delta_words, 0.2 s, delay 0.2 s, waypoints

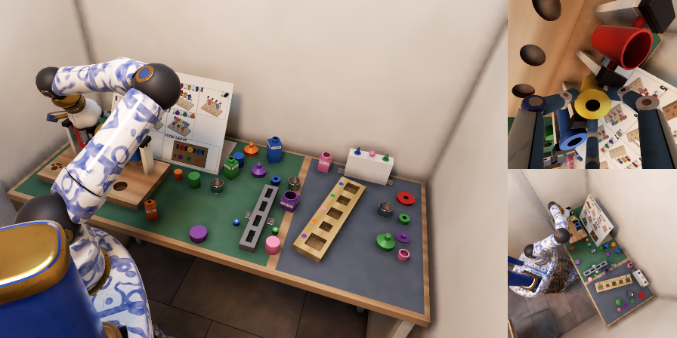R -429 683 936, 15 88 44, 31 -47 83, 49, tips 0 -32 146, 28 16 146, -28 17 146. Base. Camera 838, 3 66 75, 100 -5 0

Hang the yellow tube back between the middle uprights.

R right 0 close 6t500486502i490495497m510494497 B500499500
